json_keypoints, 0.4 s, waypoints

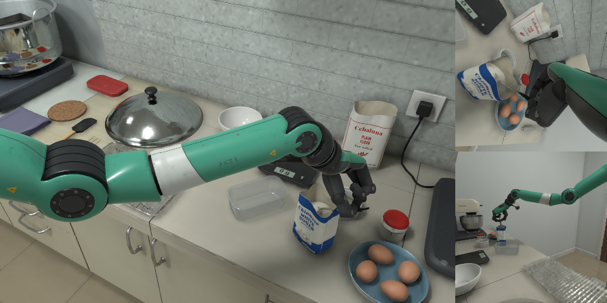R 672 -628 172, -17 -53 -83, 97 -23 -5, 0, tips 25 43 133, 28 67 135, 9 55 88. Camera 79 -635 754, 68 37 -63, 48 -87 1
{"arm": {"points": [692.4, -564.1, 271.4, 662.6, -625.3, 172.2, 682.0, -629.9, 171.2], "thumb": [24.6, 43.4, 133.5], "index": [28.0, 67.1, 135.3], "middle": [8.5, 54.5, 87.6]}}

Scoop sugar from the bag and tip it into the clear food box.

{"arm": {"points": [668.1, -612.4, 279.0, 641.4, -641.5, 165.3, 660.4, -648.6, 164.4], "thumb": [25.6, 46.9, 131.6], "index": [27.7, 64.7, 134.7], "middle": [8.5, 54.5, 87.9]}}
